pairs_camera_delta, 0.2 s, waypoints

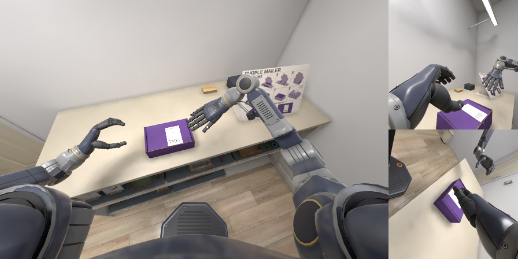R 75 -33 621, -8 36 93, -92 34 -21, 30, tips 56 104 74, 27 144 97, 4 154 102, -18 144 97, -39 121 88. L -286 17 513, 86 -8 50, 1 99 14, 60, tips 15 -9 124, 21 -84 125, 4 -84 125, -12 -85 122, -28 -87 109. Base. Head 0 54. Camera 652, 0 -59 -81

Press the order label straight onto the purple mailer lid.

R: position x=+13 y=-6 z=-8 rotation rx=-0.2 ry=+0.2 rz=-0.1 grip=-1 thumb thumb_x=+0 thumb_y=+0 thumb_z=+0 index index_x=+0 index_y=-1 index_z=+0 middle middle_x=+0 middle_y=+1 middle_z=-1 ring ring_x=+0 ring_y=+0 ring_z=+0 little little_x=-1 little_y=+2 little_z=-3 | L: position x=+0 y=+0 z=+0 thumb thumb_x=-1 thumb_y=-1 thumb_z=+0 index index_x=-1 index_y=+0 index_z=+0 middle middle_x=+0 middle_y=+0 middle_z=+0 ring ring_x=+0 ring_y=+0 ring_z=+0 little little_x=+0 little_y=+0 little_z=+0 | base forward=+0 left=+0 turn_left=+0.0 | head pan=+0.1 tilt=-0.1
